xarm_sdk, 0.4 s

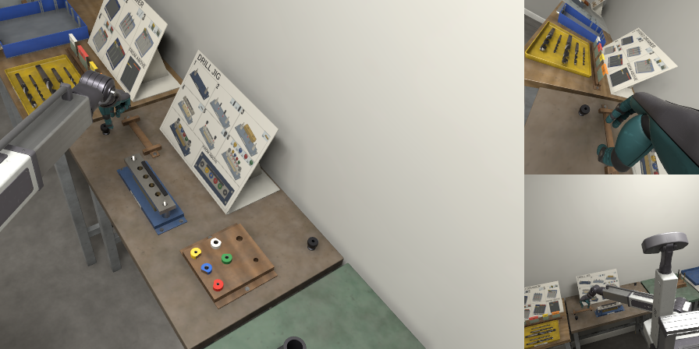R 524 632 126, 0 -1 -100, 46 89 0, 38, tips 15 20 122, 23 73 123, 6 74 123, -9 31 78, -18 32 70. Base. Camera 361 -523 1093, 36 59 -72, 89 -44 9
arm.set_servo_cartesian([524.0, 631.5, 125.8, -179.7, 0.4, 152.6])
arm.set_gripper_position(349)
arm.move_thumb(15.3, 20.4, 121.9)
arm.move_index(23.4, 73.4, 123.3)
arm.move_middle(6.2, 74.0, 122.7)
arm.move_ring(-9.0, 31.5, 78.4)
arm.move_little(-18.2, 31.8, 70.0)
base.move(0.0, 0.0, 0.0)

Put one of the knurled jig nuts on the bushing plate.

arm.set_servo_cartesian([509.1, 712.6, 71.4, -180.1, 0.1, 167.2])
arm.set_gripper_position(350)
arm.move_thumb(15.2, 20.0, 121.9)
arm.move_index(23.5, 74.4, 123.3)
arm.move_middle(6.2, 74.5, 122.7)
arm.move_ring(-9.0, 31.3, 77.7)
arm.move_little(-18.0, 32.1, 70.8)
